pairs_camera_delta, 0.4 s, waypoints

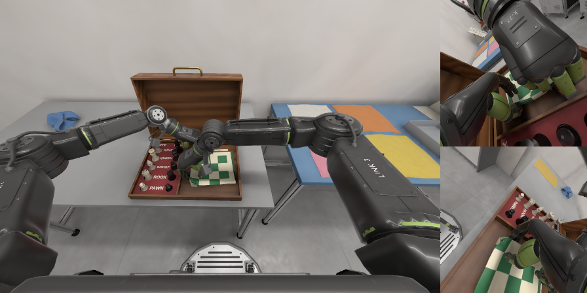R -100 110 560, 12 65 75, -99 7 10, 27, tips 15 26 124, 24 68 126, 6 68 125, -10 41 66, -22 39 60. L -98 28 632, 11 65 75, -99 6 9, 27, tips 15 -26 124, 23 -68 125, 6 -68 125, -10 -40 66, -21 -39 59. Base. Head 0 49. Camera 531, 0 -66 -75

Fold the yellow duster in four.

R: position x=+0 y=-5 z=-6 grip=+3 thumb thumb_x=+0 thumb_y=-2 thumb_z=+0 index index_x=+0 index_y=+2 index_z=+0 middle middle_x=+0 middle_y=+2 middle_z=+0 ring ring_x=+0 ring_y=+0 ring_z=+0 little little_x=+0 little_y=+0 little_z=+0 | L: position x=+0 y=-5 z=-6 grip=+3 thumb thumb_x=+0 thumb_y=+2 thumb_z=+0 index index_x=+0 index_y=-2 index_z=+0 middle middle_x=+0 middle_y=-2 middle_z=+0 ring ring_x=+0 ring_y=+0 ring_z=-1 little little_x=+0 little_y=+0 little_z=+0 | base forward=+0 left=+0 turn_left=+0.0
